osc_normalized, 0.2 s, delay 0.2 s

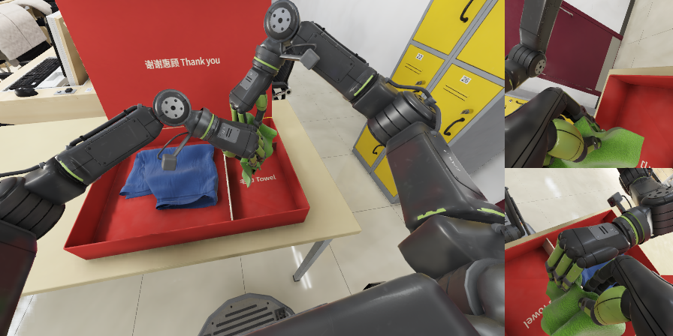R 488 -137 214, 4 -13 -99, -27 95 -13, 2, tips 18 43 123, 19 61 127, 3 58 127, -12 49 122, -28 51 109. L 430 -116 156, 22 -40 -89, 62 76 -19, 5, tips 15 -32 125, 22 -52 126, 5 -53 126, -12 -48 122, -27 -52 108. Base. Head -16 49. Camera 99 -22 523, 63 -18 -75, -28 -96 0

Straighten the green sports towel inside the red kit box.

[0.004, -0.009, -0.001, -0.001, 0.004, -0.070, 1.00, 0.000, 0.000, 0.000, 0.000, 0.000, 0.000, 0.000, 0.000, 0.000, 0.000, 0.000, 0.000, 0.000, 0.000, 0.000, -0.024, -0.029, 0.026, 0.038, 0.041, 0.102, 1.00, 0.000, 0.000, 0.000, 0.000, 0.000, 0.000, 0.000, 0.000, 0.000, 0.000, 0.000, 0.000, 0.000, 0.000, 0.000, 0.000, 0.000, 0.000, 0.000, 0.000]
